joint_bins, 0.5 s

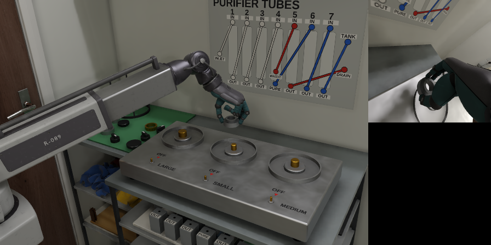R joints 25 101 200 -22 -72 39, 716 -375 161, 0 1 -100, 46 -89 -1, 44, tips 15 14 122, 24 72 123, 6 74 123, -8 28 65, -17 31 56. Torso joints 578. Base. Camera -281 -905 706, 73 53 -44, 56 -82 -7

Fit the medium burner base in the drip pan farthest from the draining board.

162 129 157 148 140 91 80 128 128 128 128 128 128 128 128 128 128 128 128 128 128 128 128 128 128 128
